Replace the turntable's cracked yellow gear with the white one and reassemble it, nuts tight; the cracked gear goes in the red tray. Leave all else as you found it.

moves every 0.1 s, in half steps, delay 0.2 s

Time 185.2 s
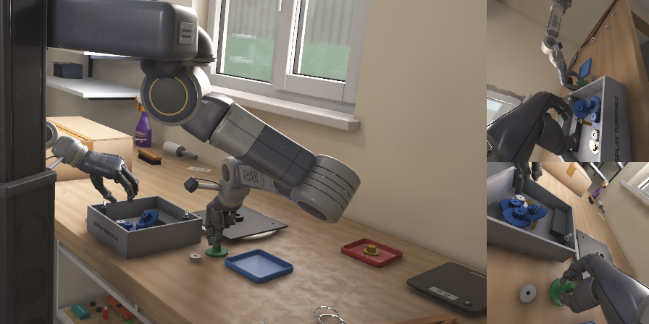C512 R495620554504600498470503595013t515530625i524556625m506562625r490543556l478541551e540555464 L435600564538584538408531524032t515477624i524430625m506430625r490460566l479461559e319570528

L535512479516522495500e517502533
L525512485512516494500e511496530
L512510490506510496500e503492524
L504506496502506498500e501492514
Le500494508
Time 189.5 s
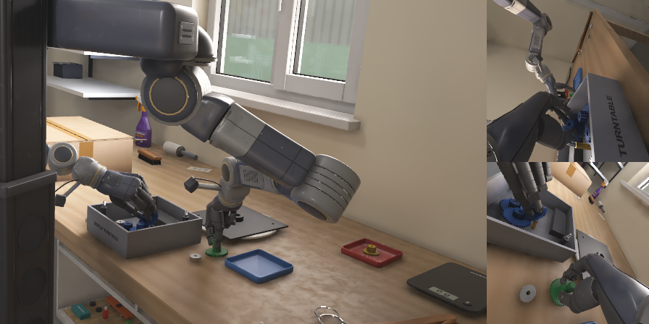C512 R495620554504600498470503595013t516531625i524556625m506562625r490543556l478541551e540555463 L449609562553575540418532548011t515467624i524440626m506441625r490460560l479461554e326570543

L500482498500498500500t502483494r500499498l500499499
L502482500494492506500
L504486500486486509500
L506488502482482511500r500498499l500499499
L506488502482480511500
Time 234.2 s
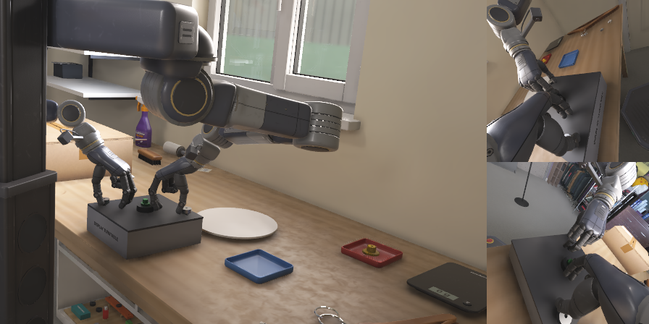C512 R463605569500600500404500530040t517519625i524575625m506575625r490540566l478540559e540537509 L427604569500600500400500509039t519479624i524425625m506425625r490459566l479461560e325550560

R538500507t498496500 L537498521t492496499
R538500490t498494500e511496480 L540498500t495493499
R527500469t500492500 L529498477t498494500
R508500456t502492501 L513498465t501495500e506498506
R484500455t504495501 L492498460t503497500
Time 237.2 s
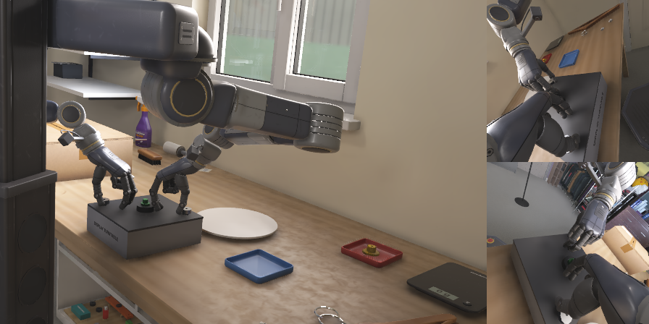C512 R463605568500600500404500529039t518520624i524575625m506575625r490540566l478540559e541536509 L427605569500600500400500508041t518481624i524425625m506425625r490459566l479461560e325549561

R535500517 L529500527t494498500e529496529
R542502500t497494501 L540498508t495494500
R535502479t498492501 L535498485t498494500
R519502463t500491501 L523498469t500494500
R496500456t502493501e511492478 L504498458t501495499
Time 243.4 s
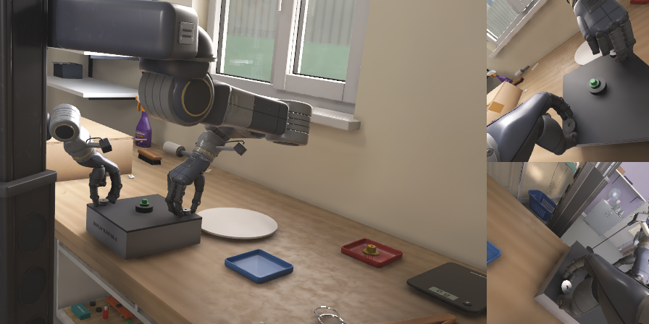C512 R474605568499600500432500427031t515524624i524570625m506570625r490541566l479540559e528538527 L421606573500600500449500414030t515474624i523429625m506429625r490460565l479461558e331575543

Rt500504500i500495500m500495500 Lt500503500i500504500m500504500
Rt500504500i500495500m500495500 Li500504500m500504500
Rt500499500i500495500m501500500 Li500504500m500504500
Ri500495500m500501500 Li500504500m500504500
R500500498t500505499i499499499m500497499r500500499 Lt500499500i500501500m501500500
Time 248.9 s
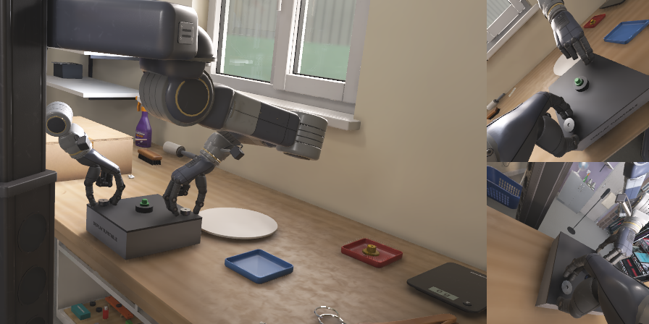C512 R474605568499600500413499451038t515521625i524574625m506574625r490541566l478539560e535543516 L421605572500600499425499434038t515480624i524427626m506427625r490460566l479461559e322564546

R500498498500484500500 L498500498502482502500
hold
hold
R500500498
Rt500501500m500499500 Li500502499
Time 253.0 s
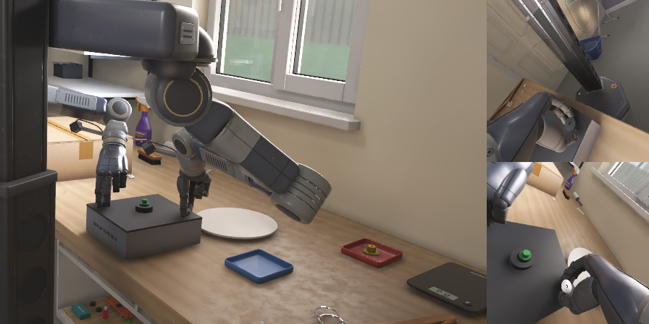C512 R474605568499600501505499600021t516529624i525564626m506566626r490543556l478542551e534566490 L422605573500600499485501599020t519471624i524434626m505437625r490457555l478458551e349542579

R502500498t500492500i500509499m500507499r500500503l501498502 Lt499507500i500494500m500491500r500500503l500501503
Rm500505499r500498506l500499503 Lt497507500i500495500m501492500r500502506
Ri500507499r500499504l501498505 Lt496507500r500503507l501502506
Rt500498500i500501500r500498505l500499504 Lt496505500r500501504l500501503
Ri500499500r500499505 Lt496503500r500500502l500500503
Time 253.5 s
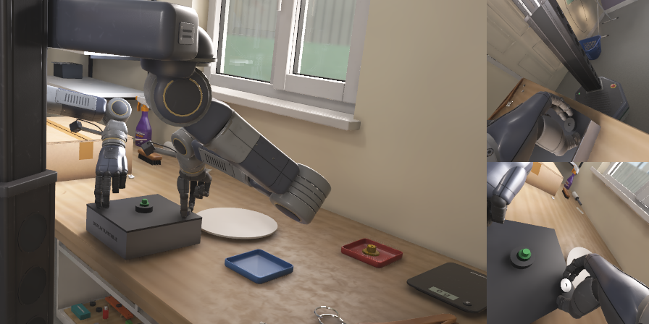C512 R474605567500600501505499600037t516522624i524574625m506574625r490542560l478541554e534566490 L421606573500600499485501599036t518478624i524428626m505427625r490458560l478459553e350542579

Ri500498500r500498503l500500502 Lt497502500r500500502l500500502
R500500498500498500500r500500502 L500498498500498500500
R500500498500464500500r500500501l501500502 L500498498500466500500t499500500r500500502
R498500498498422500500 L498500498500424500500t501499500r500500502l500500501e431512465
R500498498500410500500r500500501 L498500498500410500500t502498500r500501501
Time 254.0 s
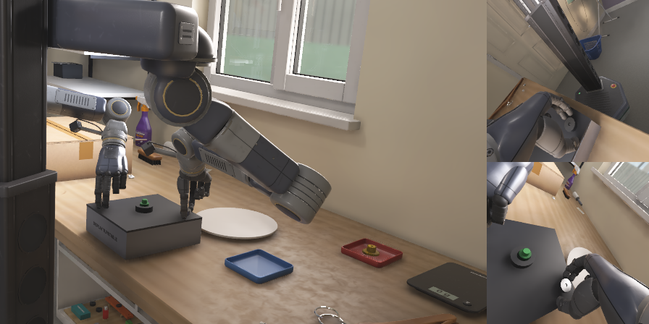C512 R474606567500600501501499600038t515520624i524573625m506574625r490540565l478540558e534566490 L421605573499600500481500598040t513482624i524427626m506427625r490459564l478460558e349542579

R500498498500418500500 L498498498500418500500t502498500r500501501e426508453
R500498500500424500500l500499501e523426523 L498498498500424498500l501501501
R502498502502426500500 L500498498500426500500
R502498502502428502500 L500500496500428500500
R500498500500426500500e489516532 L498500498502428500500e457490464
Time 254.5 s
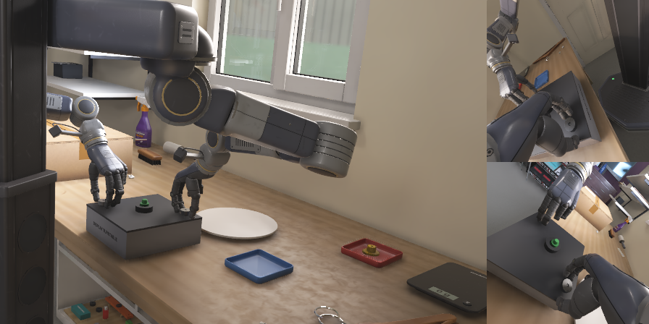C512 R474606567501600500431501572038t516520624i524573625m506574625r490540566l479539560e544544492 L421605573500600499417500556038t515480624i524427626m506426625r490460566l479461559e331545568

R496498498500420500500 L498500498500422502500e465500465
R496498498500414500500 L498500496500416500500i500499500e474554441
R498498500500412500500 L500500496500414500500e489590430
R498498498500412500500 L500500500500412500500
R500500498500410500500 L500500500502410502500
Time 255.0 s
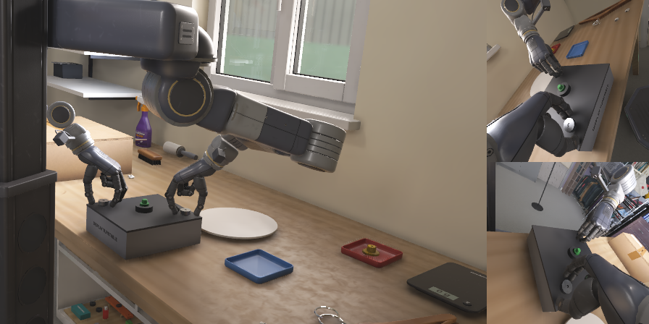C512 R474605567501600500400501505038t516520624i524573625m506574625r490540566l479539560e541545503 L421606572500600499401500486038t515480624i524427625m506426625r490460566l479461560e320549555

R500500498500404500500 L500500500502402502500
R500500500500412500500e451480576 L500498502502410500500
R500498498500446498500 L500498500500444500500
R500498498500476498500 L498500498500476502500
L498500498500492504500
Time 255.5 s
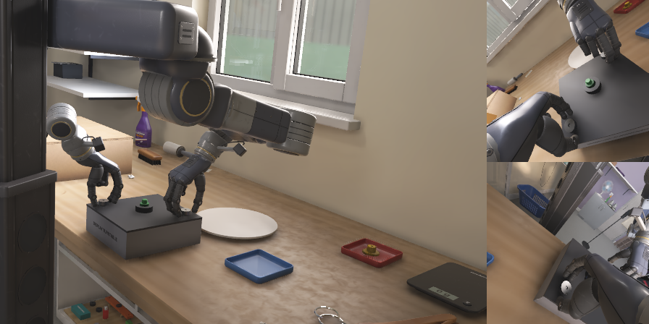C512 R474605568500600500428500431038t516520624i524573625m506574625r490540566l479539560e530542523 L422605572502600499443500418038t515480624i524427626m506426625r490460566l479461560e329574541

hold
hold
hold
hold
R500500498m500499500 L500502500502500500500t500499500i500501500
Rt500504500i500498500m500498500r500500499l500501499 L498502500t500495499i500503499m500502499r500500499l500500499
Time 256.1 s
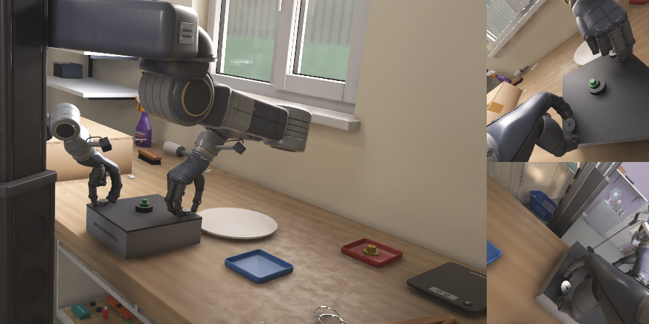C512 R474605568500600500432500427038t516520624i524573625m506574625r490540566l479539560e528541526 L421605572500600499448499414038t515480624i524427626m506426625r490460566l479461560e333578540

R500502498t499502500i500497500m500497500r500500499l500501500 L498502498502500500500t500497500i500504500m500503500r499500500l500500501
R500500498t499504500i500496500m500496500r499500500 Lt500496500i500505500m500504500l500500501
Rt499503500i500496500m500496500r500500501 Lt500497501m500504501
Rt500503500i500496500m500496500 Lt500496500i500505500m500504500
Rt500503500i500496500m500496500l501499500 Lt500495500i500505500m500504500
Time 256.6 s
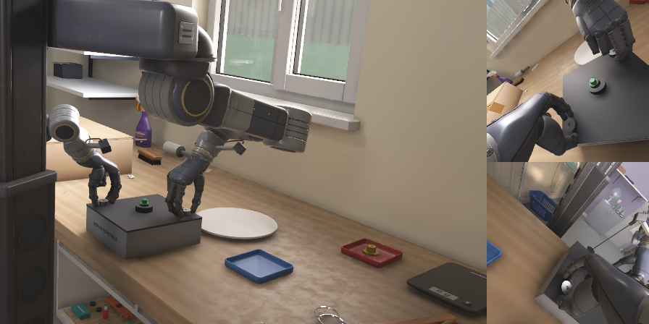C512 R474606568500600500432500427031t515524624i524570625m506570625r490540566l478540560e528542526 L421606572500600500448500414031t515476624i524431625m506430625r490460566l479461560e332577540

Rt500503500i500496500m500496500 Lt500494500i500505500m500505500l500500499
Rt500503500i500496500m500496500 Lt500495500i500503500m500504500
Rt500504500i500495500m500496500 Lt500494500i499500500m500505500
Rt500499500i500495500m500501500 Lt500497499i499502499m500501499
Ri500495500m500501500 Lt501493498i499505499m500502499r500500499
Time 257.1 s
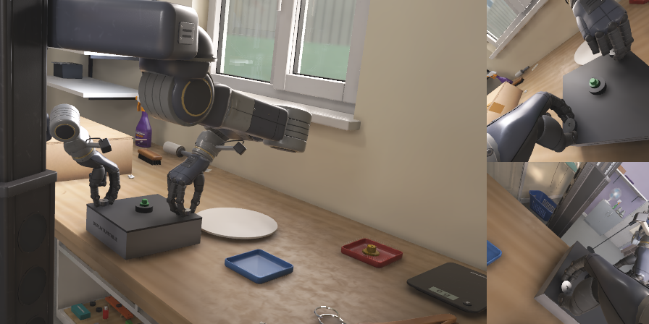C512 R475605568500600500432500427021t515527624i524563625m506564625r490540567l479539560e528541526 L421605572500600500448500415021t515472625i524436626m506436625r490460566l478461559e332577540

Rt500504499i499499499m500498499r500500499 Lt501489497i499507498m500504498r501500497l501500497
Rt501509498i499497498m500495498r500500497l500501498 Lt501488497i499507498m500505498
Rt501508499i499498499m500496499l500500497 Lt501488497i499507498m500506498r500500497
R500500498500508500500i499496499m500496499r500500497 L500500500500502500500r500500497l501499498
R500500498500546500500t500507499r500500497l501500497 L500500500500520500500m500505498r500500497l501499498
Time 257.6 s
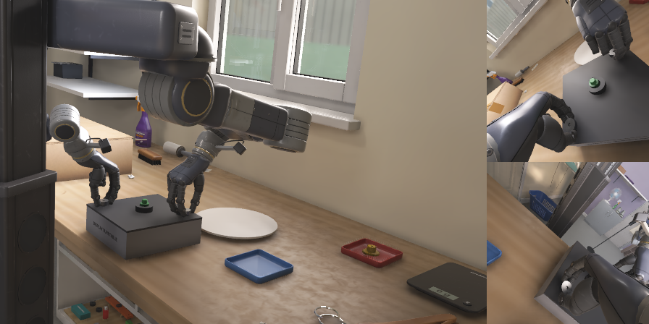C512 R475605568500600500432500427019t515528624i524561625m506564625r490540565l479539559e528541526 L421605572500600500448500415019t515471624i524437625m506436625r490460563l479461557e332577540

R500500498500586500500m500495499r500500497e547518430 L498500498502538500500
R502500498500604502500t500508498r500500497l501501498 L498500498502546500500r500500497l500500498
R502500498502606502500t501509498m499494498r500500497l500500498e548514406 L500500498500546500500t498491498i500505499m500503499r500500498
R502500498502608500500i499495498m499493497l500500498 L500500500500528498500t498497500i500502500m500501500r499500500l501500500
R502500500500606500500t502510497r500501497l500500498e533494419 L500500500500510498500t498501500i500499500m500499500r500500502l500500501
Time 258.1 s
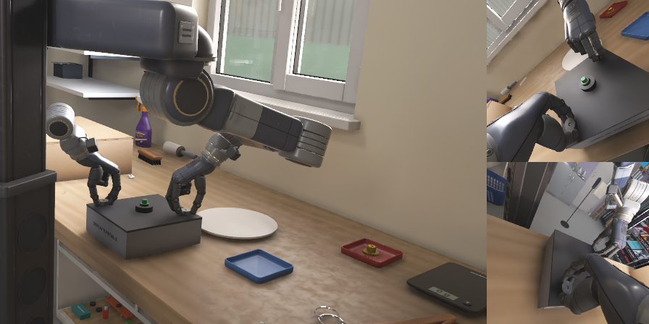C512 R474606567500600500402500482018t514529624i524561625m507565626r490540560l479540555e536545513 L421605572499600501427500432018t518470625i524437626m506437625r491460559l479460554e326570542

R502500500500596500500i499494498m500492497l500501498 Lt498503500i500498500m500498500
R504500498500584500500e516488455 Lt498504500i500497500m500497500l500500501
R502500498500580500500t502508498r499501499l500501499e500534454 L500500500500490500500t498505500i500496500m500496500
R504500498500580498500e480576455 L500500498500466500500t497508499i500493499m500492500r500500502l500500502
R506500498500580498500 L500498496500448500500t497509499l500501503
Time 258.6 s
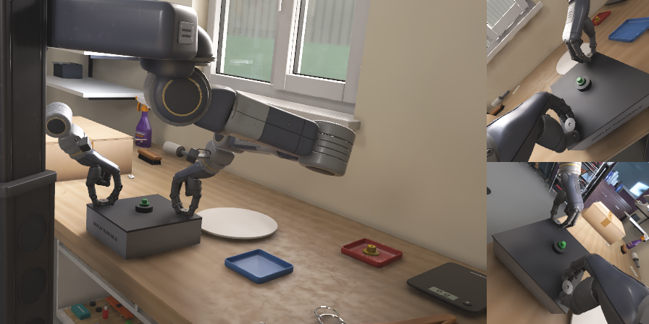C512 R474606567500600499425500566018t514531624i524562625m507566626r490541557l479540552e544544494 L421605573500600500422500438025t518474625i524434626m506434625r491460561l479460555e323566544

R506500498500588498500t503508498i499496499r500502499l500501499 L502498496500452500500t497508500i500495500r500500502l500501504
R506500498500600498500m499490496r500501499 L502498498502470500500t499501500r500500502
R508500498500580498500t501503499i500497499m500495498 L500498498502486500500t500498500i500499500
R508498498500538498500t500499500i500500499m500499500r500499501l500499501 Lr499500502
Rt500499500i500501500m500501500r500499501
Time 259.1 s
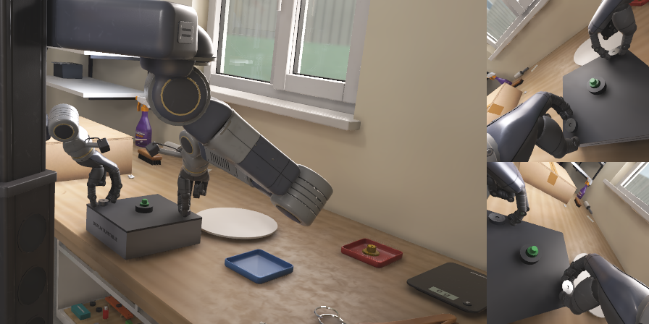C512 R473605568499600500496500600018t514531624i524561625m507566626r490542556l478542551e534566487 L421605573500600501448501415040t515482624i524426625m506427625r491460564l479461559e332577540

Rt500498500i499502500m500503500 Lr500499501
Rt500497500i499503500m500504500 Lr500499501
R504502496t500492500i499509499m500507499r500499502l501500502
Rt501493500i499509499m500505499l501500503 L500500498
Ri500507500m500502499r500499505l500499503
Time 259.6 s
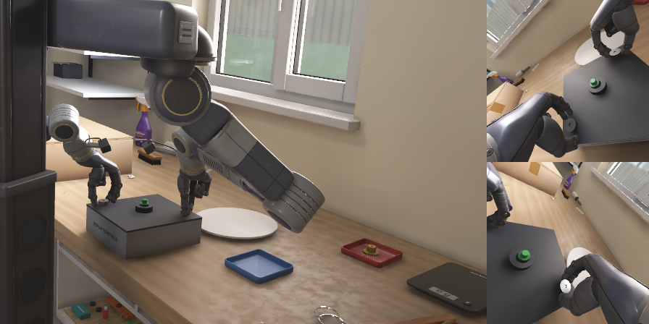C512 R474605568499600501506499600027t514527624i524567625m507570626r490541557l478541552e531570489 L421605573500600501448501414038t515480624i524426625m506427625r490460566l479461559e332577540

Ri500502501l501499505
hold
Ri500498500r500500502l501499504
Ri500499500r500500502l500500502
R498498498500472498500r500500502l500500501
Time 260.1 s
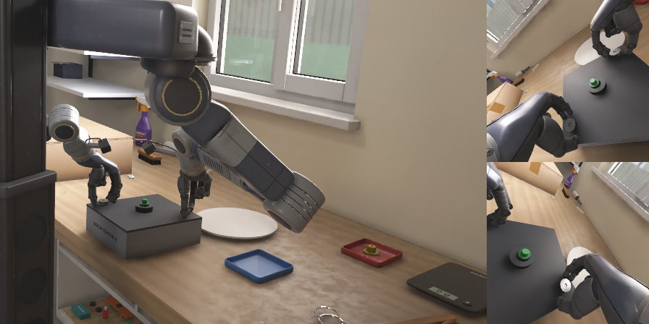C512 R474605567500600500505500600038t515521624i524574626m507574625r490540562l479539558e531570488 L421605573500600501448501414038t515480624i524426625m506427625r490460566l479461559e332577540

R498500498500430498500r500500502
R500500498500410500500
R502498498500412502500
R502498500500418502500
R500498500500420500500
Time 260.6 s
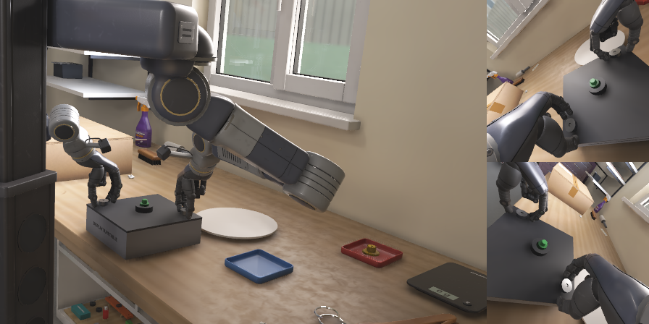C512 R474606567501600500456501590038t515521624i524574626m507574625r490540565l479539559e539559487 L421605572500600501448501414038t515480624i524426625m506427625r490460566l479461559e332577540

R500498500500420500500
R498498500502416502500
R498498500502406502500
R498498500500400500500
R496498500500398500500
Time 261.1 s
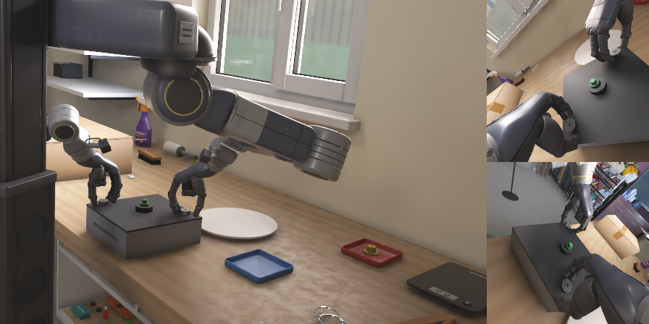C512 R475606567501600500405500533038t515521624i524573626m507574625r490540565l479539559e542547496 L421605573500600501448501414038t515480624i524426625m506427625r490460566l479461559e332577540

R496498498500396500500e456484596
R498500498500394500500
R500498498500410500500e451474582
R500498498500446500500
R500498498502476498500
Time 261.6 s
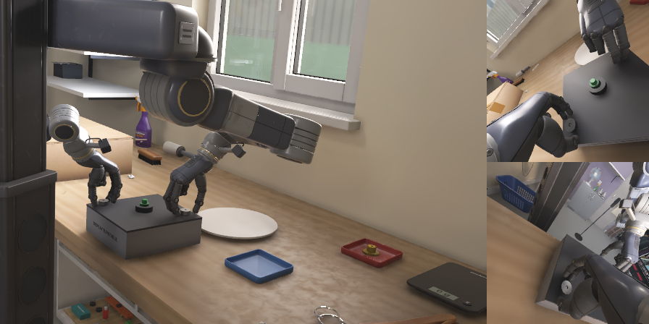C512 R474605568499600500420500440038t515521624i524573626m507574625r490540565l479539559e532545519 L421605573500600501448501414038t515480624i524426625m506427625r490460566l479461559e332577540

hold
hold
hold
hold
R502502498498500500500i500499500 L500500498498500500500t500499500i500501500
Rt501505500i500496500m499497500 L502500498498500502500t500494500i499502500m500502500r500500499
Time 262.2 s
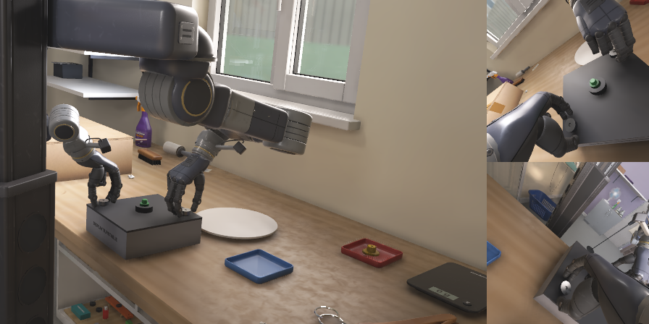C512 R474605568500600501432500427038t515521624i524573626m507574625r490540565l479539559e528542525 L421605573500600501448501414038t515480624i524426625m506427625r490460566l479461559e332577540

Rt500502501 Lt500497500i500503500m501503500r500501500
Rt500503501i500494500m500496501 Lt500496500i500504500m501504500r500500501
R500500498t500503500i500494500m500496500 Lt500497500i500504500m500504500r500500501
Rt500505500i500494500m500495500 Li500504500m500504500
Rt500505500i500494500m500494500 Lt500497500i500504500m500504500
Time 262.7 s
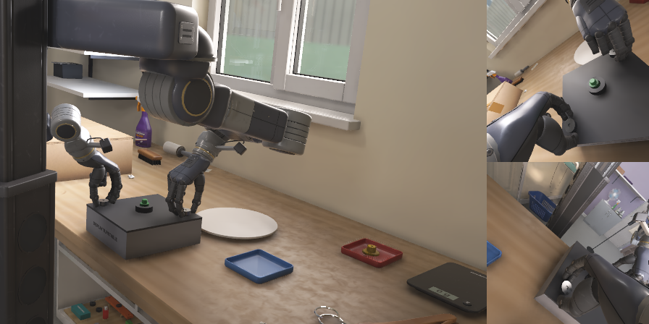C512 R475605568500600500432500427030t515524625i524568626m506570626r490540565l479539559e528543526 L421605573499600500448499414030t515476624i524430625m507431625r490460566l479461559e333578540

Rt500505500i500494500m500495500 Lt500497500i500504500m500504500
Rt500505500i500494500m500499500 Lt500497500i500504500m500504500
Rt501509497i499496498m500496498 Lt500501500i500504500m500505500
Rt502519494i498492497m500491496r500501498l500500498 Li500504500m500499500
R500500498t502525491i498489495m499487495r500500497l501500497 Lt500491498i499503499m500503498r500500499
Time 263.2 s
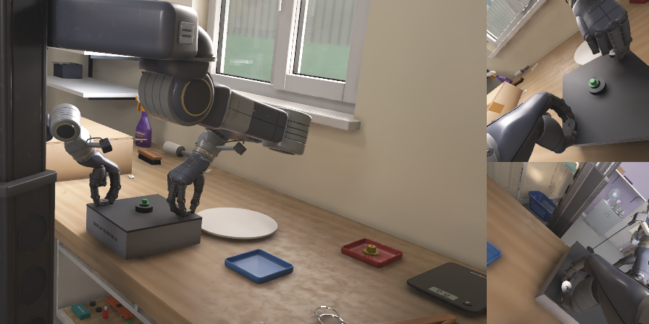C512 R475605568500600500432500427020t515528625i524561626m506565626r490540565l479539559e528543526 L421605573500600500448500414022t515473624i524436625m506436625r490460567l479461559e333578540

Rt502519494i498491497m499490496r500500497 L498500498t501480494i499507497m499508496r500500497l500499498
R500498498500504500500r500500497l501501497 L498500498500504500500t502479494i499508497m499510496l501500497
R500498498500520500500m500490496r500500497 L498498498500520500500t502482494r500500497l501499497
R500498498500538500500t503522492i499490496m500488495r500500497l500500498 L498498500500538500500t501482495r500500497l501499498
R500498498500546500500t504524491i498488496m500487495r500500497l500500498e525510463 L500500500500546498500r500500497l501500498
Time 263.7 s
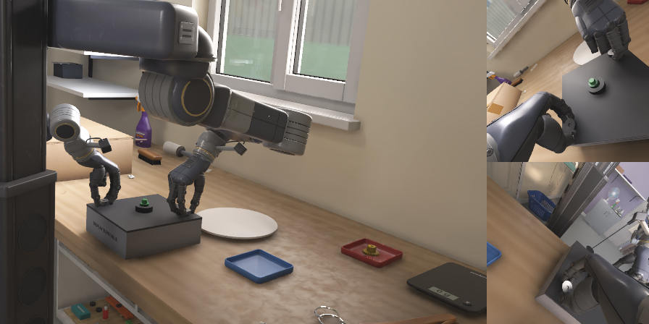C512 R475606568500600499429500429018t514530624i523561625m506565625r490540561l479540555e528543525 L421606572499600500445499416018t516470624i524438625m506437625r490460564l479461557e333577540

R498498498500546500500t505520494i498491497m500489496 L500498500500544498500t499486496i499507498m500507498l500500498
R498498498502528500500t503506499i499498500m500496499r500500501l500501500 L500498500500528500500t498495499i500502500m500502500r500500501l500500501
R498498500502510502500t503499500i500502500m499500500l500500501 Lt497501500i500499500m500498500
Rt503498500i500504500m499502500 Lt497502500i500498500m500496500
R498498502t502497500i499505500m500503500 Lt497503500i500496500m500495500
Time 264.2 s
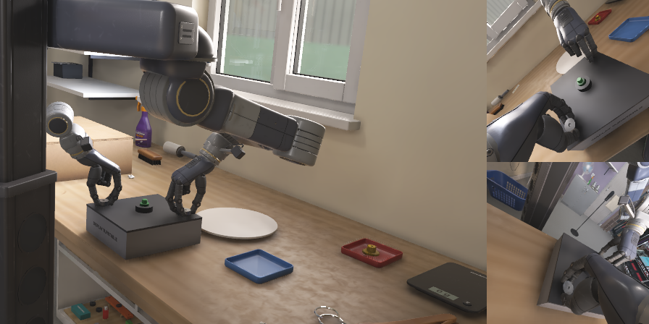C512 R475606567500600500410500456018t510529624i524560625m506566626r491540559l479540553e533546517 L421605573499600500421499438018t520471624i524437625m505438625r490460562l479460555e324567544

Rt501496500i499504500m500504500 Lt498503500i500496500m500495500
Rt501492500i499511500m500506500r500500502l500500502 L498500498t497507499i500492500m500493500r500500502l500500501
Rt501494500i500509500m500504499 Lm501494500l500500502
Rt501497500r500500502 Lt498503500r500500502
Rt501499500m501501500r500500502l500500502 Lr500500502
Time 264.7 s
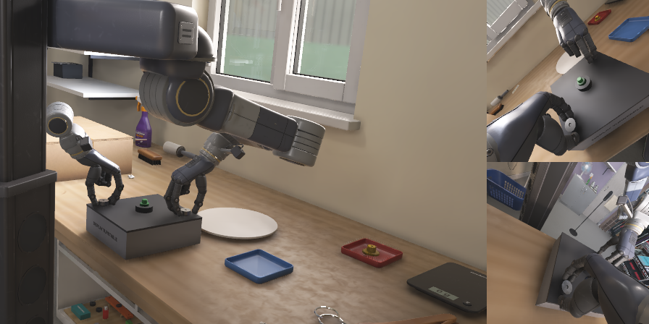C512 R475605568499600500410499456034t513522624i523570625m505572626r491540561l478540555e533546517 L421606573499600500421499438033t516478624i524430625m505430625r490460564l479460557e324567544

Rr500500502 Ll500501501
Rt501500500r500500502l500500502 L500498498
R500498498500494500500r500500502 L500498498500494500500
R500498498500466500500r499500502l501499502e481486535 L500498498500466500500l500500501
R498498498500438500500 L500498498500440500500
R498498500500448500500 L500498498502448500500
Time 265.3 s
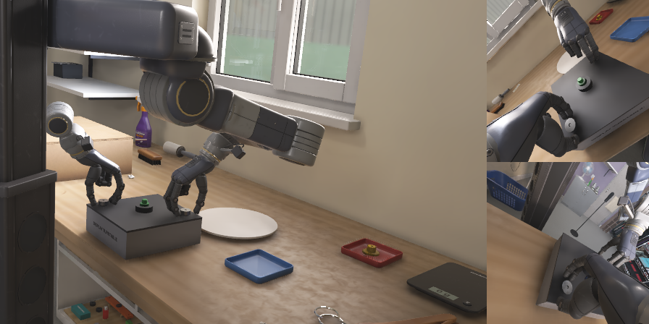C512 R475605567499600500412499452038t515520624i523574625m506574625r491540565l478540558e533546517 L421605573499600500425499434037t515480624i524427625m506427625r490460566l478461559e324567544

R500498500500474500500 L498498498502472500500
L498498498500490500500
R500500496500498498500
hold
L500500498
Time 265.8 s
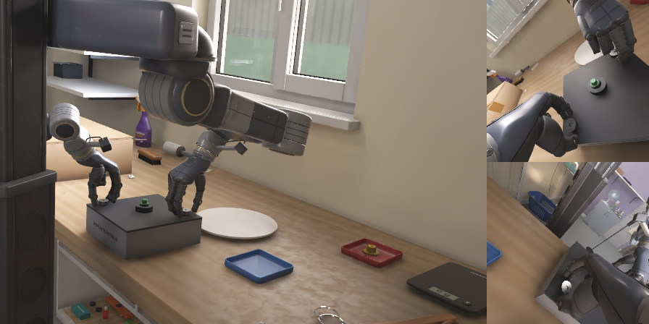C512 R475605568500600499432499427038t515520624i523574625m506574625r490540566l479539560e528543525 L421605573500600500449500414037t515480624i524427625m506427625r490460566l478461560e332577540

hold
hold
L502500498
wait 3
R500476498500502500500t500491500i500508500m500509500 L500478498t500509500i499491500m500491500
R504458500500510502500t500483500i500517500m500517500e512480494 L506458502t500517500i499482500m500483500
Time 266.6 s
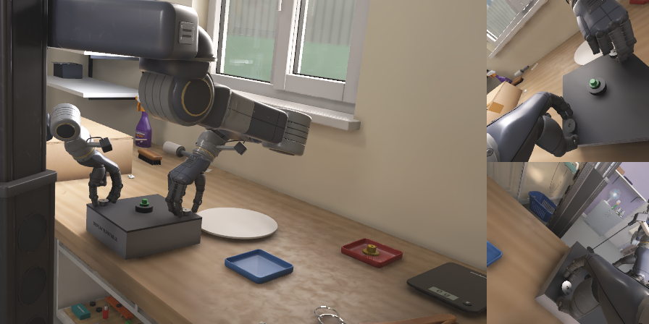C512 R475605568500600499432500427038t515520624i523574625m506574625r490540566l479539560e528543526 L421605573500600499448499414037t515480624i524427625m506427625r490460566l478461560e333578540

R520464505498530504500t500476500i500523500m500523500e523486479 L531462523498500496500t500524500i500476500m500476500
R538480511494552504500t500475499i500523499m500524500e530504461 L558476548496498494500t500525498i500477499m500475500
R547494516494562506500e532512451 L572488561496498494500t500517498
R551504516494564506500i500507499e530514449 L576494563496500492500i500493499
R549510516494564506500e526518449 L576500563496498490500
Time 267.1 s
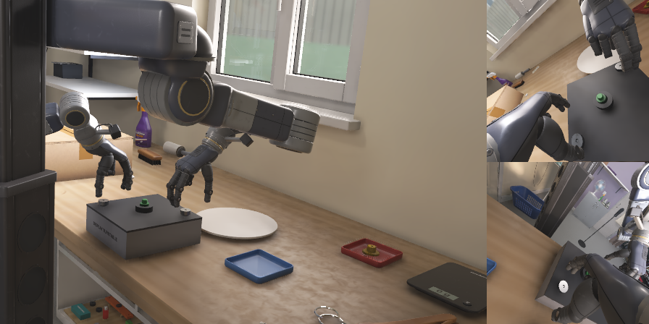C512 R479598569498600497417497444088t515496624i523599626m507598626r490540566l479539560e532541521 L428598578502600498449499414087t515504624i524401625m506402625r490460566l478461560e342579548

R547512514494564504500e522520449 L574502563498498490500
R547512514494564504500e520516449 L572506563498498492500
R549512516494562506500 L572510565498498492500
R549516516494562506500 L572516565498498490500e551476536
R547516514494564504500 L572520565496498490500
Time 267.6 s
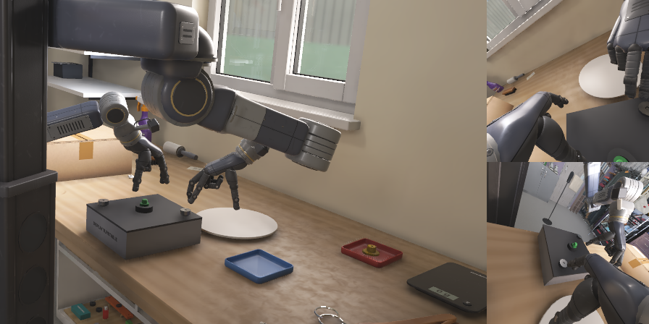C512 R492601574490599494400491503096t515488623i523604625m507606626r490540566l479539560e540545505 L449598596509599493450499414096t515513623i524394624m507394625r490460566l478461560e358574563

R545516514494564504500 L570526563496498490500
R547516514494564506500e508508454 L566534561498498490500
R545516514494562506500 L560546558498498492500
R545516514494562504500 L550558550498498492500
R545518514494564504500 L531560533500498492500
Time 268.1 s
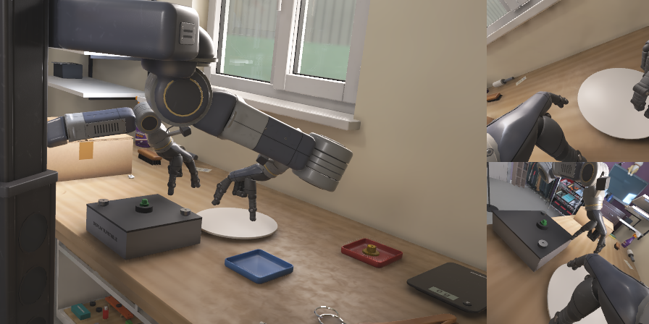C512 R506606578482598496421488560096t515488623i523604625m507606626r490540566l479539560e542550491 L470605613517598489451499413096t515513623i524394624m506394625r490460566l478461560e374569571

R545516514494564504500e505496470 L511554518500498494500
R543516514494564504500e507488480 L500536508
R543516514494564506500e508480488 L498516502
R543518514494564506500
R545520514492564504500
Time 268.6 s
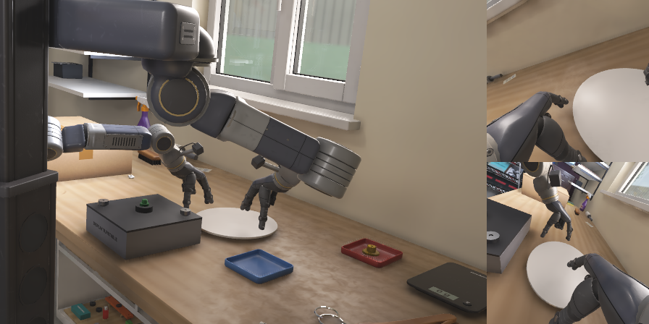C512 R519611583477597502470491595096t515488623i523604625m507606626r490540566l479539560e544550481 L479619620522597487451499413096t515513623i524394624m506394625r490460566l478461560e382569570

R543518516492564506500e504486512
R541516516494562506500e498506512
R536516511496554504500
R528514509496544502500
R514510505498526502500
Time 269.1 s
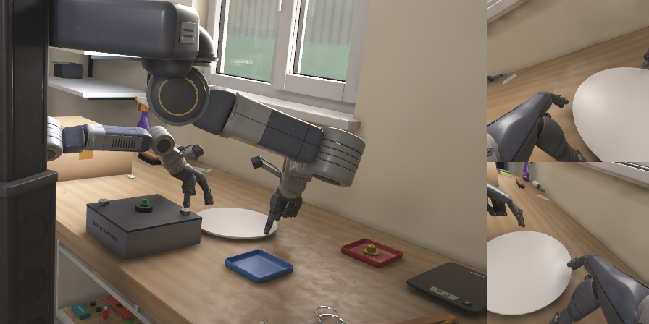C512 R532617587476596510530497595096t515488623i523604625m507606626r490540566l479539560e545545482 L479619621522597488452500412096t515513623i524394624m506394625r490460566l478461560e383569570

R502508500
hold
R498500498
hold
hold
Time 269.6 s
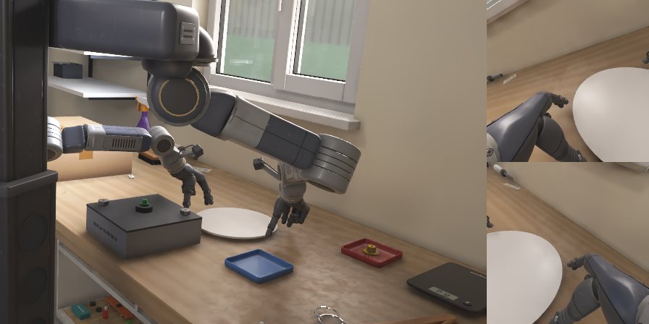C512 R536620589477596513549500587096t515488623i523604625m507606626r490540566l479539560e544549483 L479619621522597488452500412096t515513623i524394624m506394625r490460566l478461560e382569570

hold
hold
R496498500 L496498500
hold
L496498500
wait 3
Li499500500m500503500
Li497500500m499519498
Li494500499m498547483
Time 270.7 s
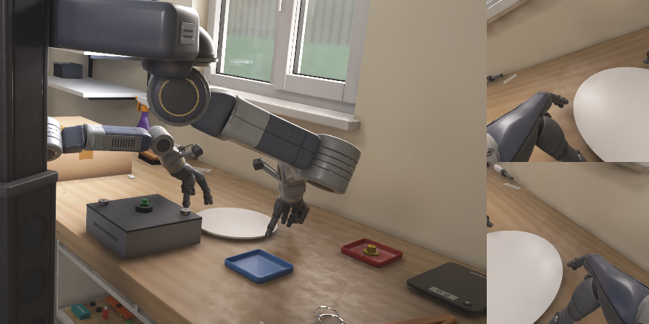C512 R536620589477596513549500587096t515488623i523604625m507606626r490540566l479539560e544549483 L478619621522597488452500412096t515513623i524394624m506394625r490460566l478461560e382569570

Li493500499m499555460
Lm501538455
Lm501515469
Lm501503487
hold
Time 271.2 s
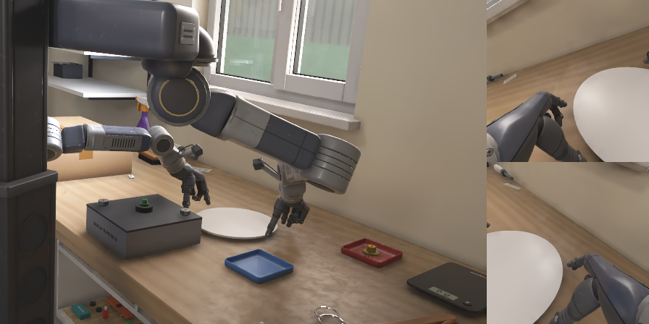C512 R536620589477596513549500587096t515488623i523604625m507606626r490540566l479539560e544549483 L478619621522597488452500412072t515513623i516398625m505453588r490460566l478461560e382569570

hold
Rm500499500
Ri498502499m499482499
Ri495502499m498455486
Ri493502499m499444462
Ri494502499m501462455
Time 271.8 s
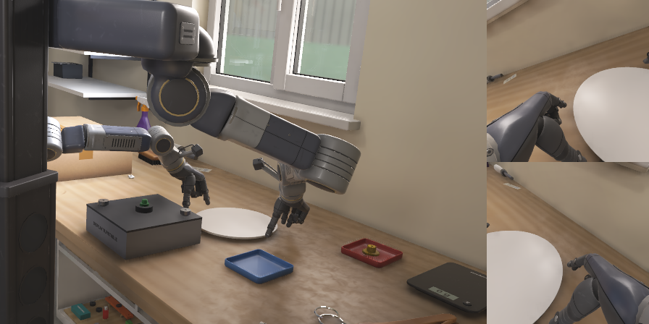C512 R536620589477596513549500587096t515487623i523604625m506601626r490540566l479539560e544549483 L478619621522597488452500412070t515513623i516398625m506456575r490460566l478461560e382569570

Rm501484469
hold
Rm500498494
hold
hold
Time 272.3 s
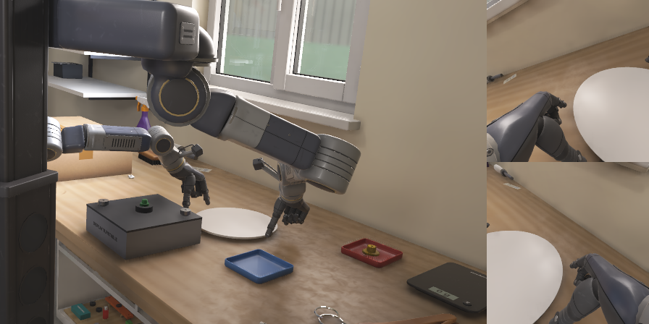C512 R536620589477596513549500587072t515487623i515605624m506544579r490540566l479539560e544549483 L478619621522597488452500412070t515513623i516398625m506456575r490460566l478461560e382569570

hold
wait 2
R494508500498500498500 L500510496500500498500
R492518500 L504522494
R490524502498500498500 L506526492
R488520506 L508520492
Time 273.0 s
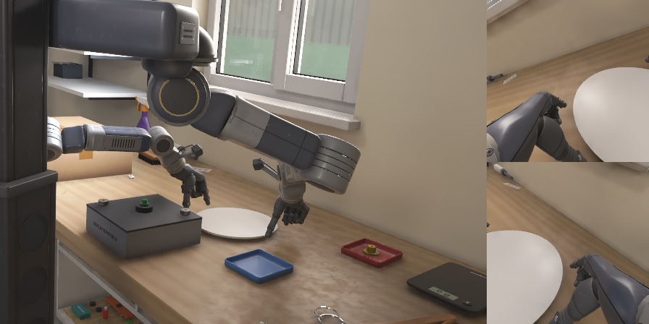C512 R535620589477596513549500587071t515488623i515605624m506543575r490540566l479539560e544549484 L478620621523597488452500412070t515513623i516398625m506456575r490460566l478461560e382569569

R484512507 L510512490
R484504507e497502514 L512504490
R482500507 L514502489e514492505
R480498507 L516500489i500495498
R482498507 L514500489i500495498
